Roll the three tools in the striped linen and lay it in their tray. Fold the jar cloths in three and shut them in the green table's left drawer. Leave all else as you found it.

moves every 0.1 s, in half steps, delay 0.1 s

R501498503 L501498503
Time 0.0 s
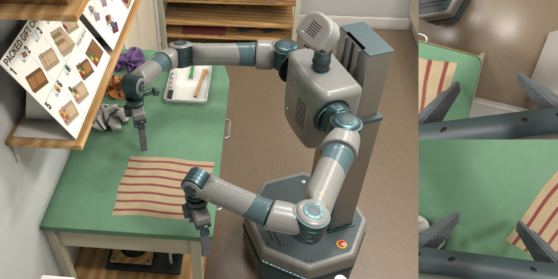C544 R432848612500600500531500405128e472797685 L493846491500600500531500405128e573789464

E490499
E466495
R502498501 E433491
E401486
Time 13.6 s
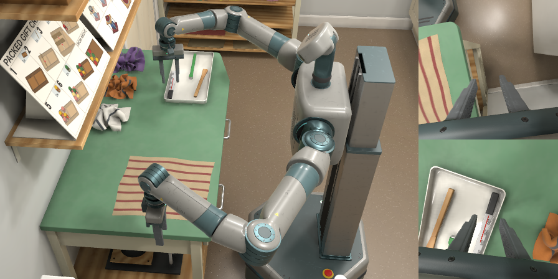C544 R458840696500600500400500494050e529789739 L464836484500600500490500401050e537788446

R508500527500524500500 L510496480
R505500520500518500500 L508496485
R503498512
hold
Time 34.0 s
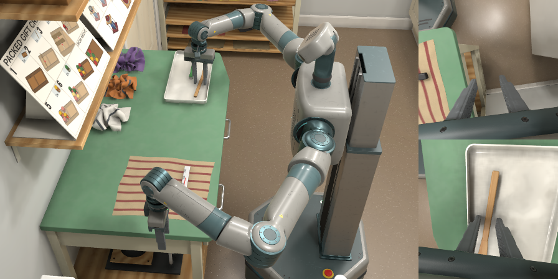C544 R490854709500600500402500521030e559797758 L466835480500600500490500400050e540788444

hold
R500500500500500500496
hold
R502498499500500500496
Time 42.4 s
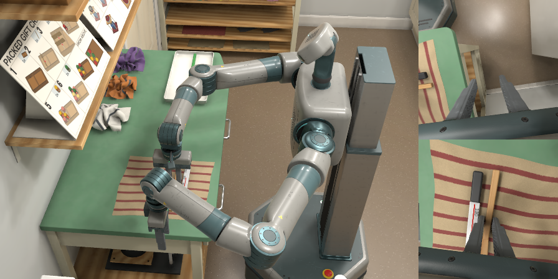C544 R469854551500600500400500510018e496791632 L466835480500600500490500400050e540788444

R503470501
R502464499
R500464500
R501472502
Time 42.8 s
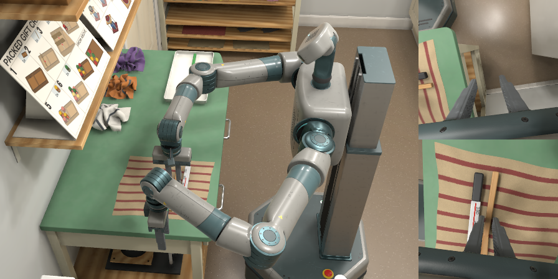C544 R469849551500600500400500509018e496789632 L466835480500600500490500400050e540788444

R501482502
hold
R503496501
hold
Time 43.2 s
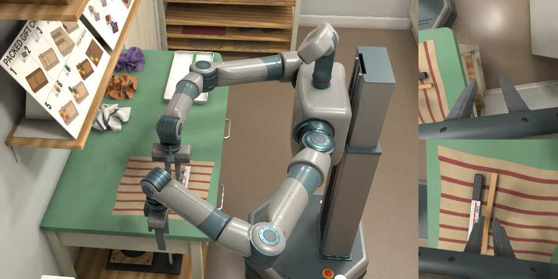C544 R469846551500600500400500510018e496787632 L466835480500600500490500400050e540788444

hold
R504486518500500500522
R504474536
R504462565
R507460585
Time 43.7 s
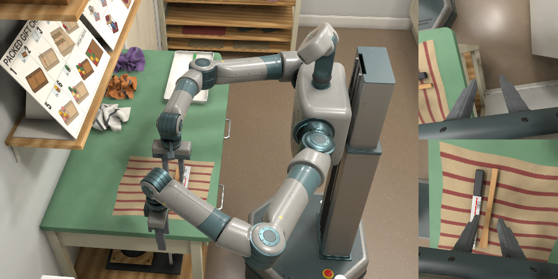C544 R470844555500600500400500509040e496786634 L466835480500600500490500400050e539788444

R508468602
R509482608499500498500
R508492611
R506496612
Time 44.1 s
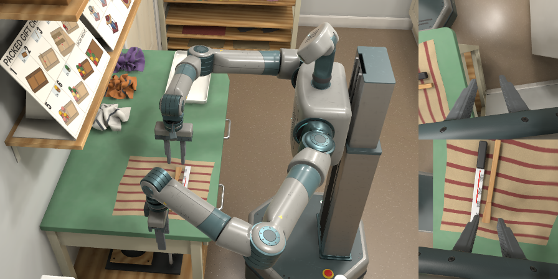C544 R471839573499600499400499509040e493783652 L466835480500600500490500401050e540788444

R509498613
R509498613
R509500613
R508498611
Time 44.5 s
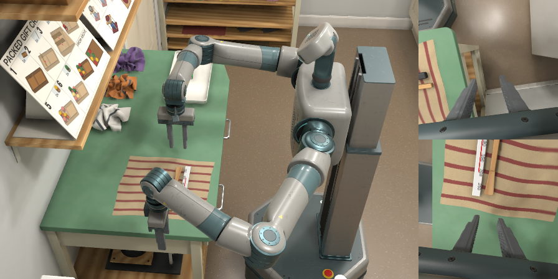C544 R472839593500600499400500510040e494784672 L466835480500600500490500400050e540788444

R508498611502498499500
R508498611
R509498613
R509498613
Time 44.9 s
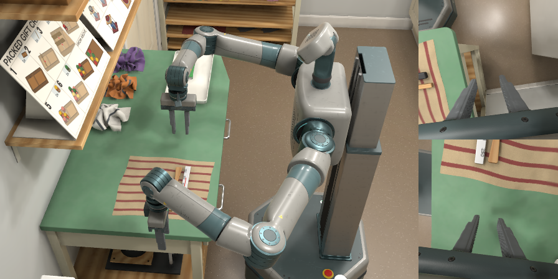C544 R473839613500600500400500509040e498785691 L466835480500600500490500400050e540788444

R509498613
R506498612
R506498612
R508498611
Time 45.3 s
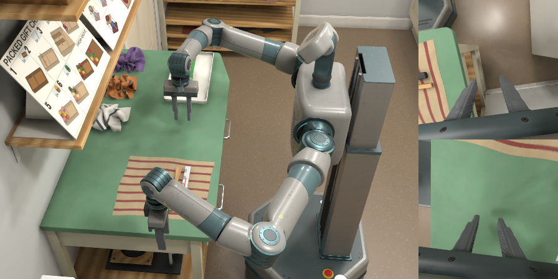C544 R474839633500600500400500508040e505787708 L466835480500600500490500400050e540788444

R508500611500498500500
R508500611
R509500613
R508498611
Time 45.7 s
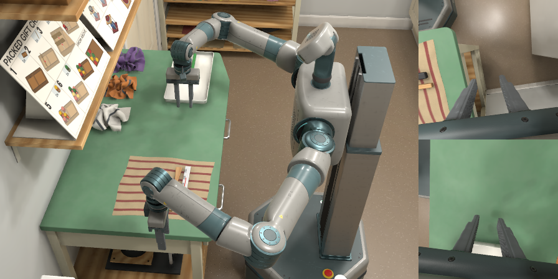C544 R475839653500600499400500508040e515788724 L466835480500600500490500400050e540788444

R508498611
R506498612
R506498612
R509498613
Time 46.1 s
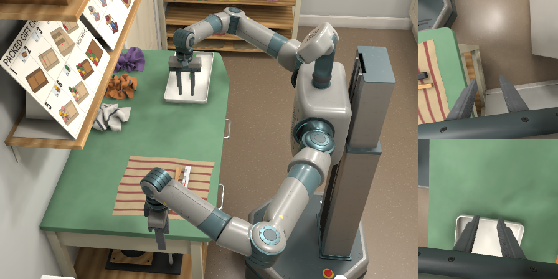C544 R476839673500600499400500508040e527790737 L466835480500600500490500400050e540788444

R509498613502498499500e560500547
R508498611e561496544
R508498611
R508500611
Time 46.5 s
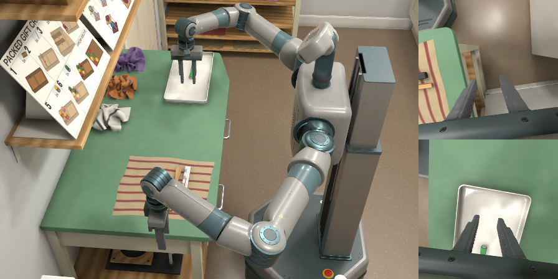C544 R477839693500600499400500507040e539790747 L466835480500600500490500400050e540788444

R508498611
R508498611
R508500611
R507506609
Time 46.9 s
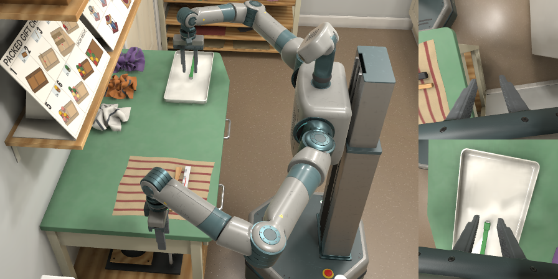C544 R479839714500600499400500507040e550791753 L466835480500600500490500400050e540788444

R508516607
R508526602
R507530585
R506528564
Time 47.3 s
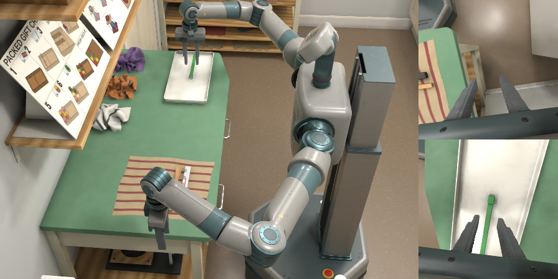C544 R480842733500600499400500507040e558793757 L466835480500600500490500400050e540788444

R504518536
hold
hold
hold
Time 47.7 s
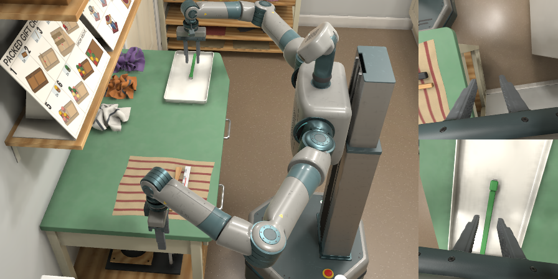C544 R480845739500600500400500507040e562794759 L466835481500600500490500400050e540788444

hold
hold
R501498497
hold
R501498497
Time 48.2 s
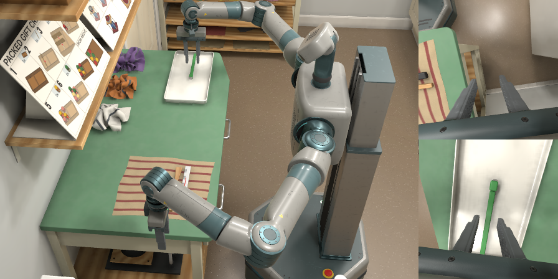C544 R480845739500600500400500507040e562794759 L466835481500600500490500400050e540788444

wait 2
R502504499
R503510501
R504518503
R504524503
